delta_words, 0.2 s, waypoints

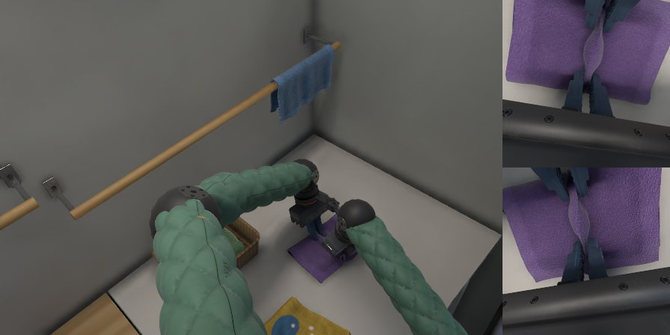R 136 1015 685, -17 96 22, 80 0 60, 8. L 90 1017 746, 17 96 -23, -80 0 -60, 11. Base. Camera 1037, -7 70 71, 100 10 0

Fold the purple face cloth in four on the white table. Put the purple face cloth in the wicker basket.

R up 27 near 1 tipaway 0 close 4 L left 1 up 26 away 1 tipaway 0 close 4
